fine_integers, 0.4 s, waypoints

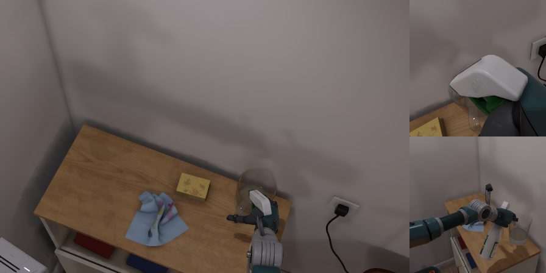R 560 -372 211, 33 66 -68, 80 -57 -16, 96, tips 16 -13 123, 23 106 124, 6 106 125, -10 38 71, -20 36 72. Camera -19 -340 1598, 47 10 -88, 35 -93 8
55959,-37219,21147,-22566,-10639,-8620,9600,1565,-1276,12276,2321,10558,12427,613,10634,12532,-986,3820,7097,-2009,3593,7237

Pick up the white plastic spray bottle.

56739,-41029,19321,-25571,-9237,-7624,9600,1541,-1231,12289,2309,10567,12423,597,10634,12532,-962,4261,5307,-2186,3808,5032
